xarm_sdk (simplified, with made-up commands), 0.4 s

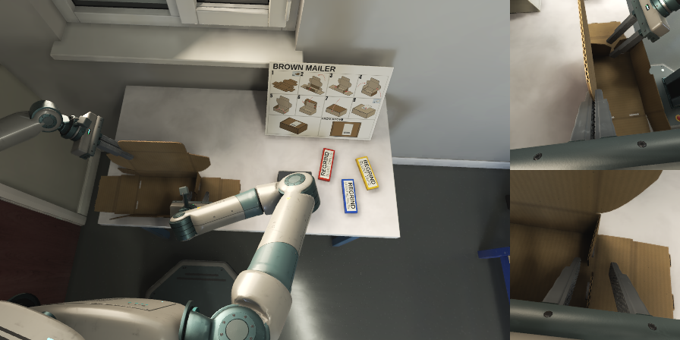R 470 -50 835, 57 3 -82, 2 -100 -3, 50. L 557 162 991, -8 -59 -81, -99 -1 11, 2. Base. Camera 177 -262 1969, 33 1 -94, 4 -100 0
right.set_servo_cartesian([469.5, -50.3, 834.8, -178.2, -34.4, 0.0])
right.set_gripper_position(330)
left.set_servo_cartesian([556.8, 162.3, 990.5, 172.5, -35.6, -85.1])
left.set_gripper_position(16)
base.move(0.0, 0.0, 0.0)

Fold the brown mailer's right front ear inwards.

right.set_servo_cartesian([476.2, -47.1, 828.6, -179.7, -50.7, 0.5])
left.set_servo_cartesian([556.2, 163.0, 982.6, 172.6, -35.5, -85.1])
left.set_gripper_position(0)
